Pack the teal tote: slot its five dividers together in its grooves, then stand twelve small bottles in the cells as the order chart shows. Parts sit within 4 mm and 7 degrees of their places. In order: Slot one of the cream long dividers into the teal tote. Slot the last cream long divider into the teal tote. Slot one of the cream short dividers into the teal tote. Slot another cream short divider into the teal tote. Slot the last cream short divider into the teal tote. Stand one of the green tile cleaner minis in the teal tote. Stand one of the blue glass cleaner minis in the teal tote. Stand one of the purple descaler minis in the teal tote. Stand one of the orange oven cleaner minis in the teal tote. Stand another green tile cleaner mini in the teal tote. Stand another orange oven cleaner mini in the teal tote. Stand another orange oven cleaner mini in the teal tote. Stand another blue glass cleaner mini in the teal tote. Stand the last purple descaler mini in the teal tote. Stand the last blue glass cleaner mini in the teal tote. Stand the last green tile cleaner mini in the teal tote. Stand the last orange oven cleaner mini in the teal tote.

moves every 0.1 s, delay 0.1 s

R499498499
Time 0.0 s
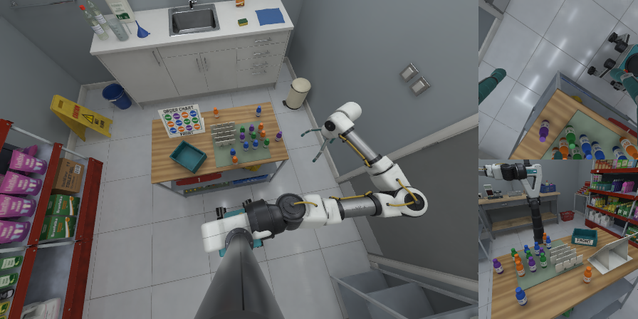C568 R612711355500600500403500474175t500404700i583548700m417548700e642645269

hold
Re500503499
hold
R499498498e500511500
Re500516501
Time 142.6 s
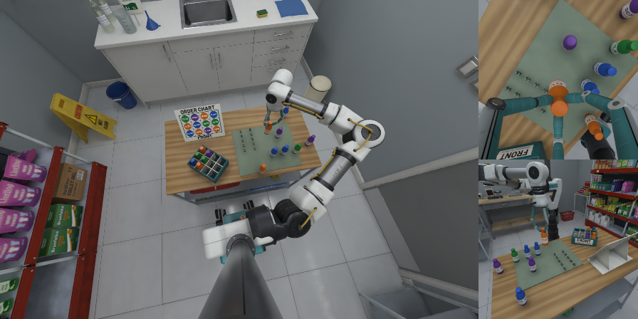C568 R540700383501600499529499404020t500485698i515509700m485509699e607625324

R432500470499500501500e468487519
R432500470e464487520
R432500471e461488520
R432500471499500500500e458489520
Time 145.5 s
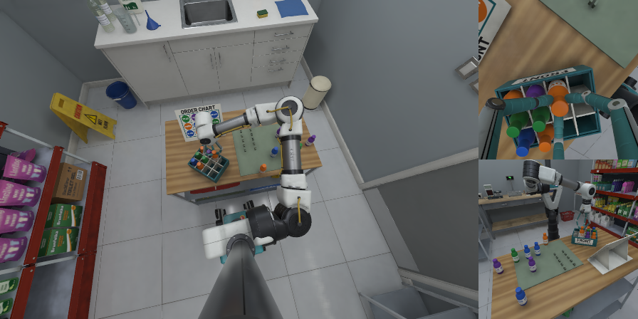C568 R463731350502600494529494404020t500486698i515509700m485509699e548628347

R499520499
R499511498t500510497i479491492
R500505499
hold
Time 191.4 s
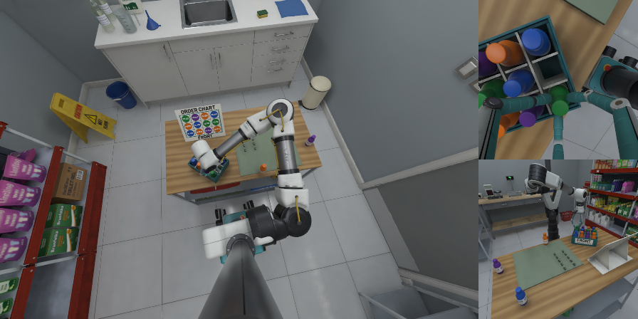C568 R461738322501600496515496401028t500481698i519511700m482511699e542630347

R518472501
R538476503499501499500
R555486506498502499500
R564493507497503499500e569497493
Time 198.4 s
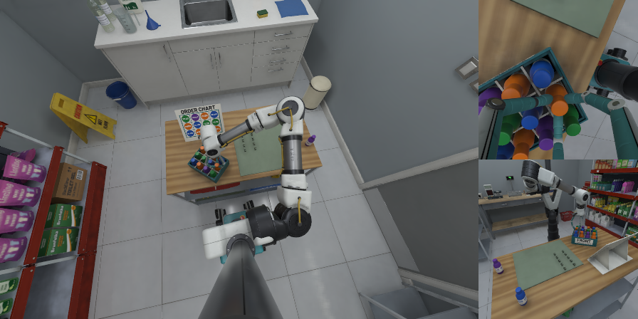C568 R467737333501599484502484401020t500484699i514509699m485509699e550626346

hold
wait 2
R500500499t500506498i491495497m509496497
Rt500501500i500500501m500500501
Rt500499500i501500500m499500500
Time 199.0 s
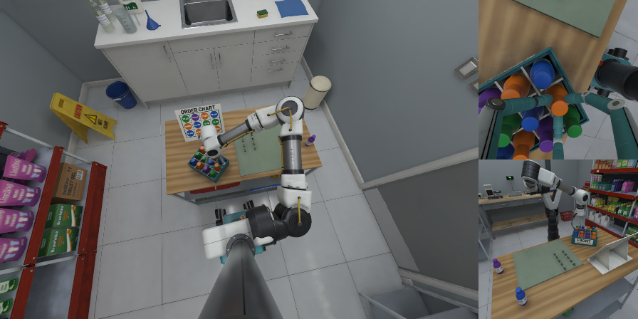C568 R467737333500599484502484401020t500484699i515509699m485509699e550626346

Rt500498500i501501500m499501500
Rt500498500i501501499m499501499
R499496498t500497499i502501499m498501499
R499487498t500492500i507504500m493504500
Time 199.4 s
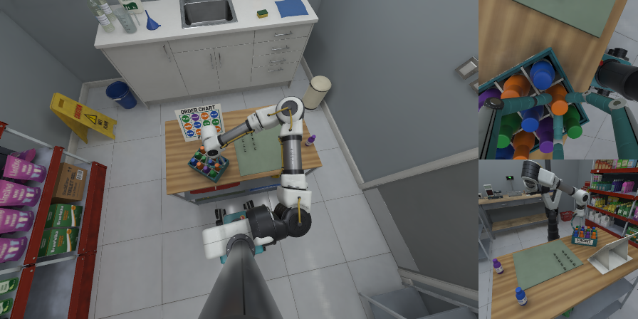C568 R468738333500599484501484401025t500482699i517510700m483510699e550626346

R500475498t500492500m494503500
R501460498t500494501
R502449496501500500500e513474490
R507443491502500500500e517467486
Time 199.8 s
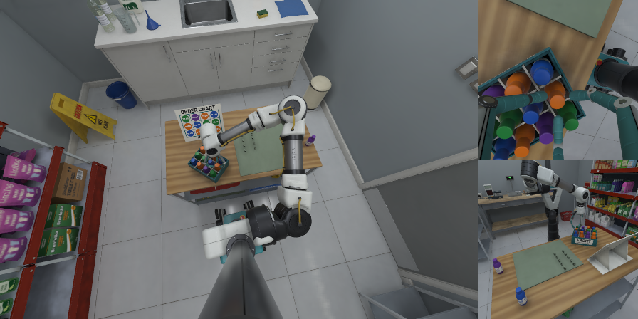C568 R468729333500599484501484401040t500473699i523514700m477513699e553621344

R512441485503500500500
R519446477505500500500
R527454469507500499500
R533467464509500499500e533469478
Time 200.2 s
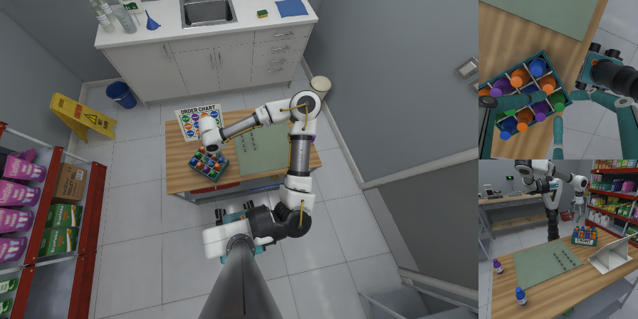C568 R472712329500599489501489401041t500473700i523514700m477513699e561610339

R534479461509500500500e529472477
R530490467507500500500
R523496474505500500500
R513499485
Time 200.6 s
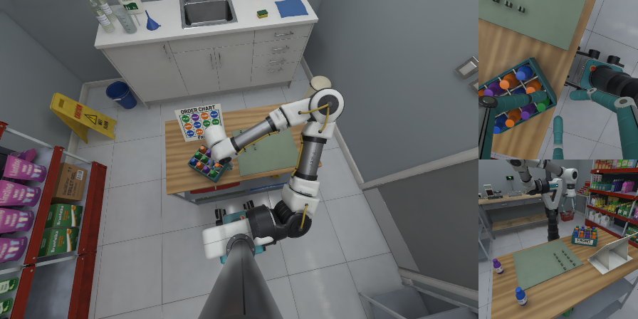C568 R483705319499600498501498400041t500473700i523514700m477513699e569602333

hold
hold
hold
hold
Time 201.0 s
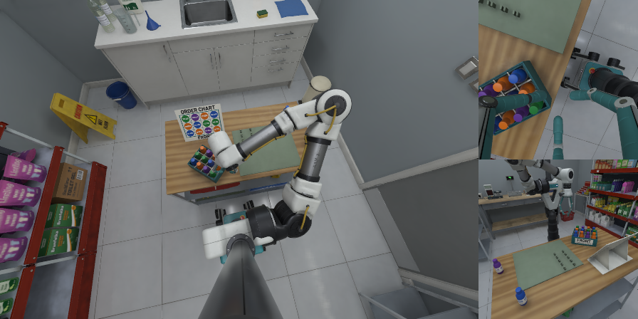C568 R485705316500600500501500400041t500473700i523514700m477513699e570601332

hold
hold
hold
hold
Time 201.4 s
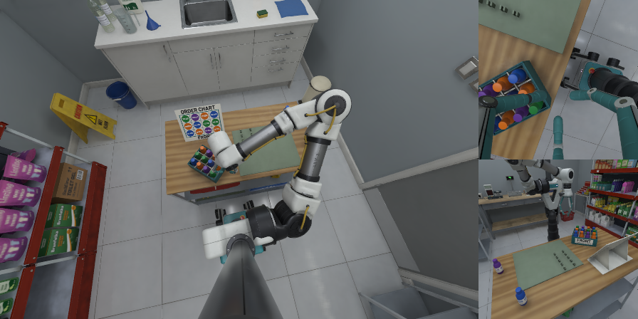C568 R485705316500600500501500400041t500473700i523514700m477513699e569601332

hold
hold
hold
hold
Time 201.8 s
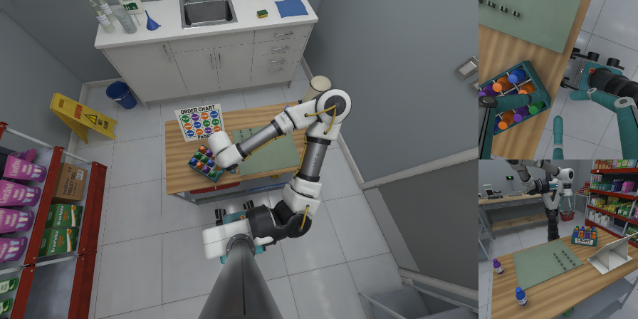C568 R485705316500600500501500400041t500473700i523514700m477513699e569601332

done
